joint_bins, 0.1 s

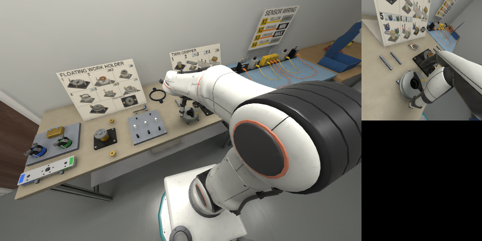R joints -9 -7 127 -62 64 77, 513 -50 934, 0 -1 -100, 49 -87 1, 126, tips 21 -7 177, 34 140 178, 9 140 178, -14 57 94, -30 55 85. Torso joints 418. Base. Camera 14 138 1478, 60 -15 -78, -24 -97 0

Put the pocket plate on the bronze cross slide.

128 128 128 128 128 129 235 128 128 128 128 128 128 128 128 128 128 128 128 128 128 128 128 128 128 128
